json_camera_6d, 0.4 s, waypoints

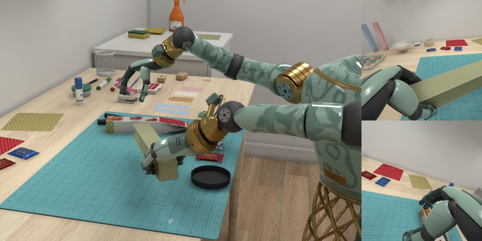R -127 -69 1194, -30 95 11, -75 -30 59, 57, tips 13 4 105, 18 74 106, 3 74 105. L -36 91 919, -17 56 81, 96 -8 27, 34, tips 12 -14 104, 17 -61 105, 3 -61 105. Camera 517, 2 -93 -36
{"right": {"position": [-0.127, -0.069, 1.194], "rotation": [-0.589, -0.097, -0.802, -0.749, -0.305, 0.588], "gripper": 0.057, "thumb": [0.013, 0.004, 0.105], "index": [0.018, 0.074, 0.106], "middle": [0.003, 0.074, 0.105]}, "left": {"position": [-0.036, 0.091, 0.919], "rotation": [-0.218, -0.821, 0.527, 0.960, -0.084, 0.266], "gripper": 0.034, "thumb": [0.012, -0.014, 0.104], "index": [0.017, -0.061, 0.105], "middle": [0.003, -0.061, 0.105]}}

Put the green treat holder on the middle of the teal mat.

{"right": {"position": [-0.115, -0.053, 1.151], "rotation": [-0.364, -0.008, -0.931, -0.910, -0.211, 0.357], "gripper": 0.058, "thumb": [0.013, 0.003, 0.105], "index": [0.018, 0.074, 0.106], "middle": [0.003, 0.074, 0.105]}, "left": {"position": [-0.045, 0.078, 0.953], "rotation": [-0.270, -0.814, 0.514, 0.941, -0.110, 0.320], "gripper": 0.019, "thumb": [0.012, -0.021, 0.103], "index": [0.018, -0.057, 0.104], "middle": [0.003, -0.058, 0.105]}}
